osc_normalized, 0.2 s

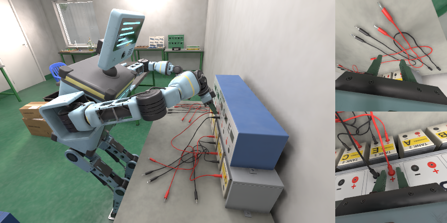R 668 23 1020, 54 2 -84, -2 100 1, 28. L 473 445 911, 21 -42 -88, 85 53 -5, 49. Base. Camera 529 -728 1444, -13 85 -51, 99 14 -3

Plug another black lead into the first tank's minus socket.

[-0.138, -0.122, 0.147, 0.022, 0.036, 0.085, 0.50, -0.003, 0.017, -0.208, -0.032, -0.081, -0.149, 0.42, 0.000, 0.000, 0.000]
